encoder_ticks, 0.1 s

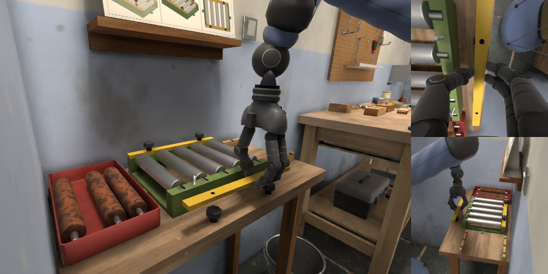R joints 126 19 -116 131 -57 16 39, 536 8 70, 1 4 -100, -94 35 0, 18, tips 0 -20 176, 15 20 178, -15 20 178. Torso joints 515. Base. Camera 391 475 298, 51 -82 -27, -84 -53 2
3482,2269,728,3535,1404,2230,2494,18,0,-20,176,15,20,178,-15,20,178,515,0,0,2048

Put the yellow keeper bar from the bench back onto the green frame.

3494,2275,731,3533,1404,2245,2491,3,0,3,166,15,2,171,-15,0,170,515,0,0,2048
